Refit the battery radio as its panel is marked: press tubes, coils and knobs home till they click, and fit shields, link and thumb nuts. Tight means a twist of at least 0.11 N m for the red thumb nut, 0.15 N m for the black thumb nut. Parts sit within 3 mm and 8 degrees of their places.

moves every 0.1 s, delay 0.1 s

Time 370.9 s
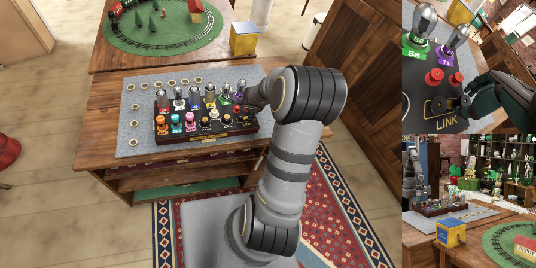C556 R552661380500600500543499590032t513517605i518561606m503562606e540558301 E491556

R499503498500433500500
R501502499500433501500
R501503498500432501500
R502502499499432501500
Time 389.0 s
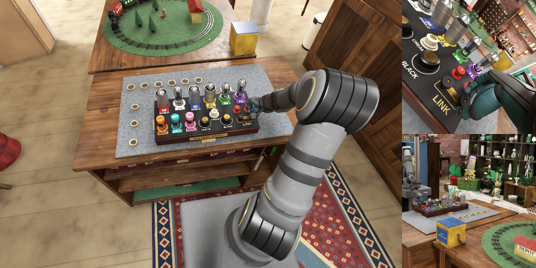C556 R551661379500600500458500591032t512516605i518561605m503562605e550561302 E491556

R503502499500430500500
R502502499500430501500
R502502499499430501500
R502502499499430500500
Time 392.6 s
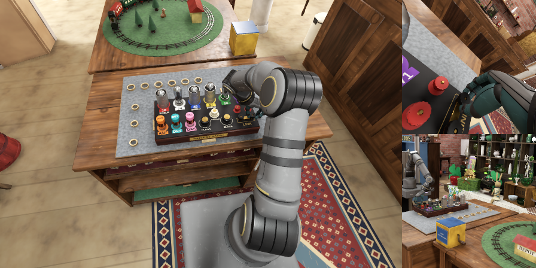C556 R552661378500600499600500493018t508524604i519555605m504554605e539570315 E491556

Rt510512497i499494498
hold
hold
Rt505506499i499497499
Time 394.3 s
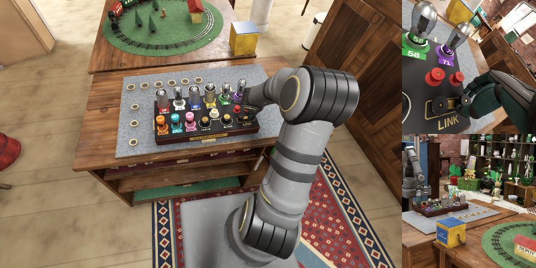C556 R552661379500600500546499589023t513520605i518556606m504557606e544558301 E491556

R501502499500474501500i500494500m500494500
R501502499500489501500t499500500i500498499m500499499
R500503499500506501500t501512497i499491497m500496498
R500503499500519500500t502523493i499485494m500493496
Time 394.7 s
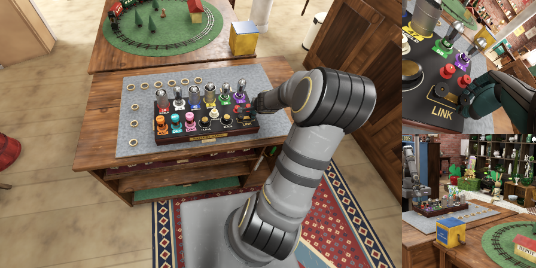C556 R552661379500600500518500598021t513519605i518554606m504553606e546558299 E491556

R500503499500528500500t503529489i499479491m500490495
R501502499500531500500
R501502499500532500500t505522493i498485494m500492497
R501502499500532500500t506520494i495488495
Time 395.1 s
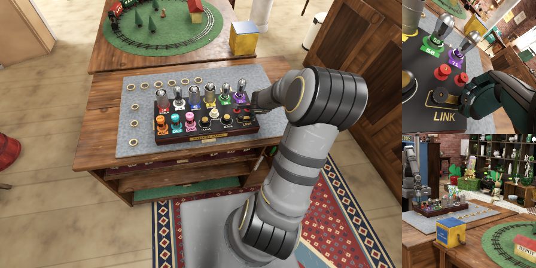C556 R552661379500600500545500589015t509523604i523550605m503552605e543558301 E491556

R501502499500532500500t508520494
R501502498500531500500t509522493i496486495
R502502498499532500500t509524492i497484494m501490496
R502502498499530500500t509527490i497482492m501489495
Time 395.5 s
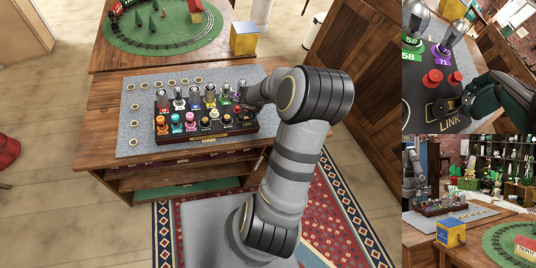C556 R552661379500600501573500568017t509523604i519551605m503553605e541560304 E491556

R502502497499522500500t510528489i498481491m501488495
R501502497
hold
R501502497500502500500
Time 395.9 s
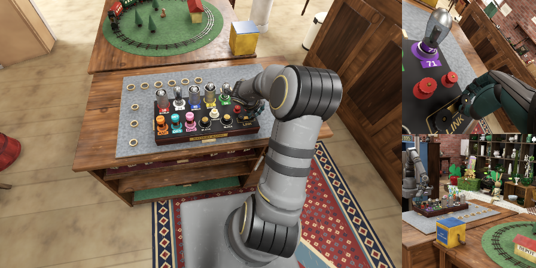C556 R552661379500600500587500550016t510523604i519551605m504553605e540562306 E491556

hold
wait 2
R501502498t506515496i498490497m500494498
Rt499500500i500499500m500499500
R500502499500499500500t500499500i500501500m500501500
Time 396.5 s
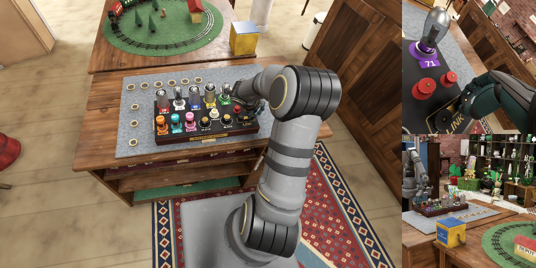C556 R552661379500600500587500549018t509522604i520552606m504553606e540562306 E491556

R500502499500498500500t500498500i500501500m500501500
R500502500t501498500i500501500m500502500
R500501500500498500500t501497500i500502500m500502500
R500501501500498500500t502495500i499508499m500508499
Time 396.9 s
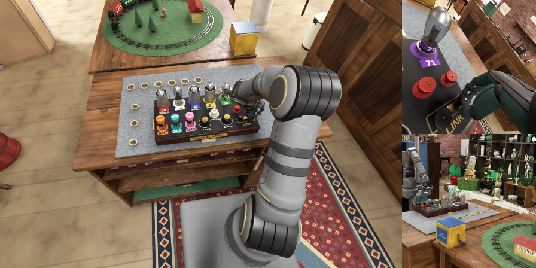C556 R552661379500600500586500550023t510520604i521555606m504556606e540562306 E491556

R500501501500494500500t502497500i499509499m500506499
R500501501500477500500t502498500i497507499
R500502501500457500500i498502500m500501500
R500501500500441500500
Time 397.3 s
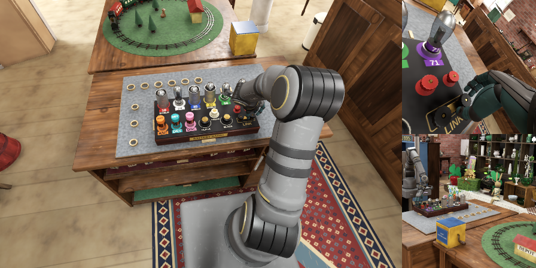C556 R552661379500600500574500567033t512517604i518563605m504562605e541560304 E491556

R500501499500438500500t501503500i500498500m500498500
R499502497500454500500t501505500i500496500m500495500
Ri500496500e510497492
R500503498500492500500t500504500i500496500m500495500
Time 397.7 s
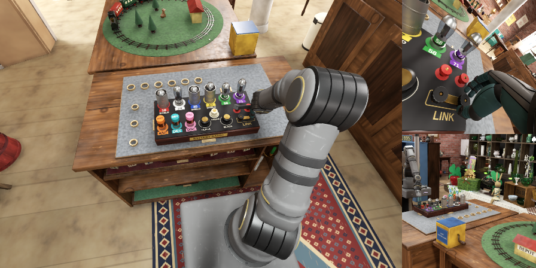C556 R552661379500600500527500596026t513520604i518559605m504558605e545558300 E491556

Ri500496500m500495500
R501503500500502500500t500498500i500496500m500495500
R501502500500503500500i500496500m499500500
R500503500500509500500i500496500m500501500
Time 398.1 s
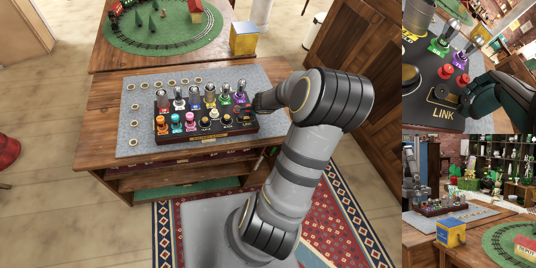C556 R552661379500600500527500596022t513520604i518555605m503554605e545558300 E491556

R500502499500516500500i500498500
R500503499500523500500t501510498i499495498m500496498
R501502499500526500500t502518496i499490497m500493498
R501502499500528500500t502519495i499489496m500493498
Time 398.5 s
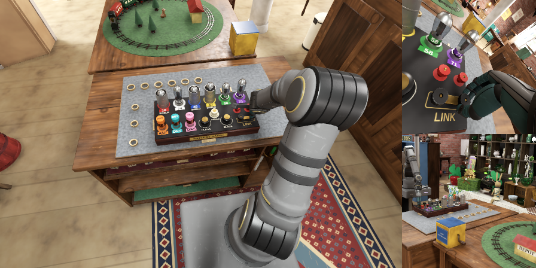C556 R552661379500600500547500588019t512522604i518553605m503554605e543558301 E491556

R502502499500528500500t502518495i499488496m501493498
R502502499500529500500t504521493i499486495m501492497
R502502498500529500500t505524491i499485494m500490496
R502502498499529500500t506526490i499484494m500489496
